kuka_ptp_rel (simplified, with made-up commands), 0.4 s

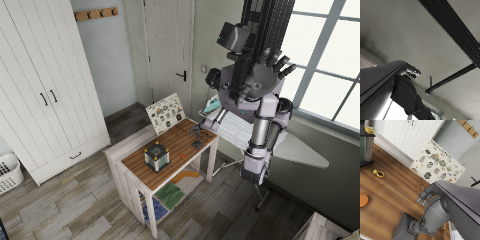R joints -57 7 98 -46 -50 122, 13 -402 154, 0 0 -100, 12 -99 0, 45, tips 15 17 124, 23 77 126, 5 77 125, -11 40 66, -27 38 59. L joints 65 18 125 150 55 -150, 512 331 1127, 86 44 25, 36 -18 -92, 96, tips 15 12 123, 26 -105 124, 5 -106 125, -16 -106 122, -40 -102 103. Torso joints 760. Base. Camera 897 563 1322, -47 -64 -61, -80 60 0

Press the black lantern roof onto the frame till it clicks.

R: PTP_REL {A1 0.82, A2 0.63, A3 -11.46, A4 -8.69, A5 8.01, A6 10.04}
R: GRIP(45.6)
